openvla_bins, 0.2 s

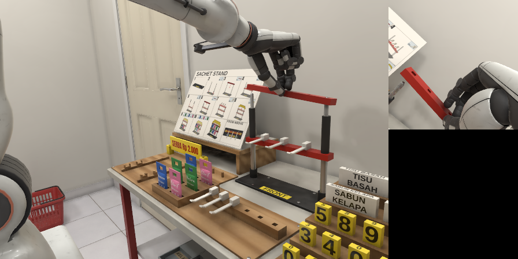R 241 -117 765, 48 77 41, 62 -63 47, 7, tips 21 53 175, 34 88 179, 8 75 173, -14 61 80, -31 59 73. Base. Camera 376, -7 -97 -22

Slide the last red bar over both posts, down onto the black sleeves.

128 132 129 128 128 128 0 128 128 128 128 128 128 128 128 128 128 128 128 128 128 128 128 128 128
